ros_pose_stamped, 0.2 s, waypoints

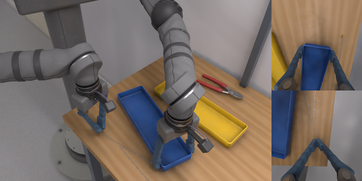R 512 -20 31, 6 3 -100, 48 -88 0, 0. L 690 148 25, 0 0 -100, 5 -100 0, 100. Camera 1024 -98 691, -66 26 -71, 39 92 -2
right_pose: {position: {x: 0.5124, y: -0.0202, z: 0.0311}, orientation: {x: -0.968, y: -0.249, z: -0.033, w: 0.008}}
right_gripper: {position: 0.0000}
left_pose: {position: {x: 0.6897, y: 0.1479, z: 0.0254}, orientation: {x: -1.000, y: -0.027, z: -0.002, w: 0.000}}
left_gripper: {position: 0.1004}

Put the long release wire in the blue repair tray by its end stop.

left_pose: {position: {x: 0.6907, y: 0.1529, z: 0.0344}, orientation: {x: -0.999, y: -0.036, z: -0.002, w: 0.000}}
left_gripper: {position: 0.0940}
